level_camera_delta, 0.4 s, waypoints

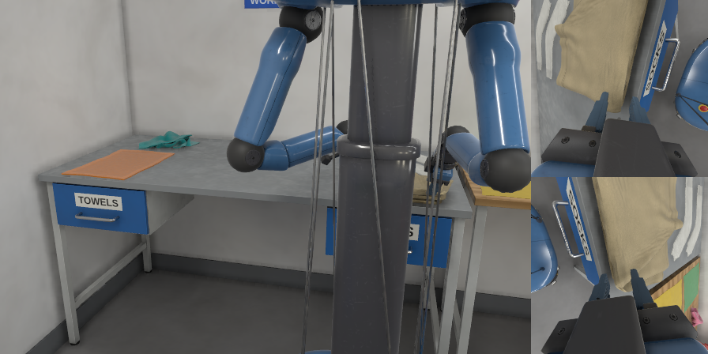R 510 466 1415, -1 79 62, 21 -60 77, 39. L 306 466 1470, 32 79 52, -21 59 -78, 39. Base. Camera 1319, 0 30 96, 100 0 0

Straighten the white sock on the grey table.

R507463501487500504506 L493462504487500504506 B500500500
